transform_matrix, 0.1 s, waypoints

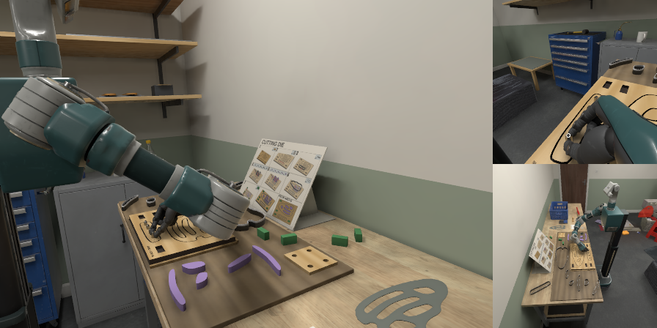R 265 126 48, -64 -9 -76, -25 96 9, 1, tips 16 35 124, 16 58 126, 7 44 68, -10 41 61, -21 40 55. Base. Camera 108 -782 416, 46 87 -19, 88 -48 -5
matrix: -0.727 -0.250 -0.639 0.265 -0.249 0.964 -0.094 0.126 0.640 0.091 -0.763 0.048; gripper: 0.001; thumb: 0.016 0.035 0.124; index: 0.016 0.058 0.126; middle: 0.007 0.044 0.068; ring: -0.010 0.041 0.061; little: -0.021 0.040 0.055
base: 0.000 0.000 0.000

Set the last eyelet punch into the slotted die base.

matrix: -0.739 -0.251 -0.625 0.265 -0.212 0.968 -0.137 0.127 0.640 0.031 -0.768 0.048; gripper: 0.000; thumb: 0.017 0.039 0.123; index: 0.017 0.052 0.125; little: -0.022 0.040 0.053
